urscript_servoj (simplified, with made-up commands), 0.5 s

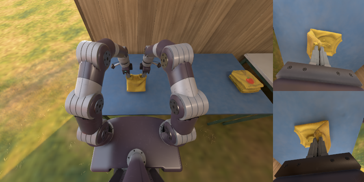R joints -14 25 27 76 8 51 -83, 496 -59 170, -1 11 -99, -100 -3 0, 7. L joints -13 26 21 83 8 48 -80, 491 66 171, 1 -10 -99, 100 3 1, 6. Torso joints 695. Base. Head 0 60. Camera 10 0 754, 50 0 -87, 0 -100 0
right: servoj([-0.2379, 0.4360, 0.4687, 1.3332, 0.1395, 0.8857, -1.4479])
right: rq_move(236)
left: servoj([-0.2295, 0.4541, 0.3668, 1.4571, 0.1340, 0.8297, -1.4007])
left: rq_move(238)
set_torso([0.695])
set_base([0.000, 0.000, 0.0000])
set_head([0.0002, 1.0468])

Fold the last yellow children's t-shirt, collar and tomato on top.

right: servoj([-0.2176, 0.6888, 0.3841, 1.0900, 0.1245, 0.9381, -1.4555])
right: rq_move(238)
left: servoj([-0.2021, 0.6833, 0.3068, 1.2248, 0.1223, 0.8666, -1.4183])
left: rq_move(239)
set_base([0.000, 0.000, -0.0001])
